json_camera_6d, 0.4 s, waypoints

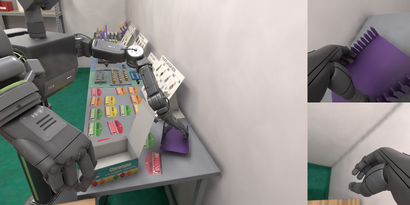R -117 109 281, -6 87 49, 96 19 -21, 13, tips 13 26 105, 20 52 105, 5 52 105, -8 33 56, -18 32 50. L 96 169 940, -8 87 49, -98 -15 11, 81, tips 11 5 103, 17 -98 99, 4 -90 102, -10 -97 98, -24 -98 78. Base. Camera 643, 6 -87 -49
{"right": {"position": [-0.117, 0.109, 0.281], "rotation": [0.270, -0.456, 0.848, 0.961, 0.186, -0.206], "gripper": 0.013, "thumb": [0.013, 0.026, 0.105], "index": [0.020, 0.052, 0.105], "middle": [0.005, 0.052, 0.105], "ring": [-0.008, 0.033, 0.056], "little": [-0.018, 0.032, 0.050]}, "left": {"position": [0.096, 0.169, 0.940], "rotation": [-0.173, 0.470, -0.865, -0.982, -0.151, 0.114], "gripper": 0.081, "thumb": [0.011, 0.005, 0.103], "index": [0.017, -0.098, 0.099], "middle": [0.004, -0.090, 0.102], "ring": [-0.010, -0.097, 0.098], "little": [-0.024, -0.098, 0.078]}, "base": [0.000, 0.000, 0.000]}

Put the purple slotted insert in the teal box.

{"right": {"position": [-0.117, 0.109, 0.281], "rotation": [0.270, -0.456, 0.848, 0.961, 0.186, -0.206], "gripper": 0.013, "thumb": [0.013, 0.026, 0.105], "index": [0.020, 0.052, 0.105], "middle": [0.005, 0.052, 0.106], "ring": [-0.009, 0.034, 0.055], "little": [-0.018, 0.032, 0.050]}, "left": {"position": [0.097, 0.161, 0.935], "rotation": [-0.173, 0.470, -0.866, -0.982, -0.152, 0.114], "gripper": 0.081, "thumb": [0.013, 0.021, 0.097], "index": [0.017, -0.100, 0.098], "middle": [0.003, -0.100, 0.099], "ring": [-0.011, -0.101, 0.096], "little": [-0.024, -0.097, 0.078]}, "base": [0.000, 0.000, -0.001]}
